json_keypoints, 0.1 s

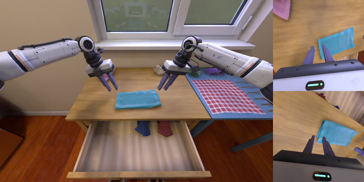R 569 -159 894, 0 28 -96, -26 93 27, 35. L 565 142 896, 0 -28 -96, 0 -96 28, 35. Base. Head 0 45. Camera 151 0 1285, 71 0 -71, 0 -100 0
{"right": {"points": [569.0, -192.6, 1009.2, 576.2, -184.1, 886.6, 562.1, -133.1, 901.6]}, "left": {"points": [564.2, 175.8, 1010.9, 564.7, 115.4, 903.6, 564.8, 168.1, 888.1]}, "base": [0.0, 0.0, 0.000], "head": [-0.001, 0.785]}

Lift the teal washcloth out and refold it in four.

{"right": {"points": [557.9, -186.6, 1019.2, 563.3, -186.1, 896.2, 553.5, -133.4, 908.2]}, "left": {"points": [552.9, 170.1, 1019.8, 553.3, 116.4, 909.0, 553.5, 169.9, 896.7]}, "base": [-0.1, 0.0, 0.000]}
